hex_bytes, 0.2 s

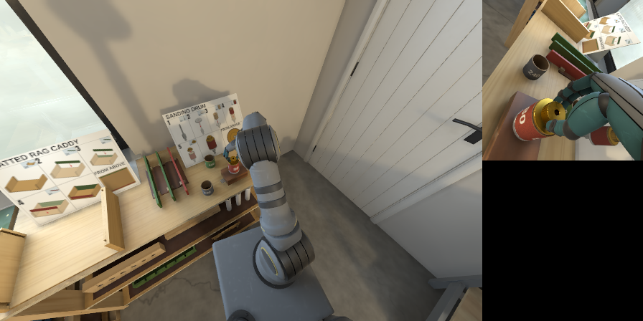R -38 584 503, 1 100 0, -98 1 -18, 23, tips 12 21 104, 21 57 105, 8 57 105. Base. Camera 726, 0 77 64, 100 0 0

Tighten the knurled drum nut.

8018037FF7E8803CB4E5E800800800800800800800800800800800800
